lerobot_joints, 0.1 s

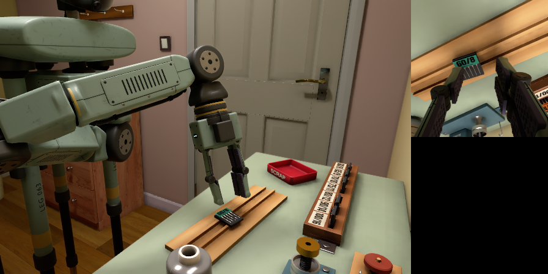R joints 81 104 -59 131 -78 98 -82, 596 -91 968, 31 -13 -94, 68 73 12, 40. Torso joints 581. Base. Camera 734 -570 1226, -35 89 -29, 93 37 1
{"j1.pos": 81.2, "j2.pos": 104.0, "j3.pos": -59.1, "j4.pos": 131.2, "j5.pos": -77.8, "j6.pos": 98.5, "j7.pos": -81.9, "grip.pos": 33, "t1.pos": 580.9, "forward.pos": 0.0, "left.pos": 0.0, "turn_left.pos": 0.0}

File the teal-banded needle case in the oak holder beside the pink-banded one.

{"j1.pos": 84.3, "j2.pos": 104.5, "j3.pos": -59.5, "j4.pos": 133.1, "j5.pos": -77.1, "j6.pos": 97.1, "j7.pos": -100.0, "grip.pos": 33, "t1.pos": 581.6, "forward.pos": 0.0, "left.pos": -0.2, "turn_left.pos": 0.0}
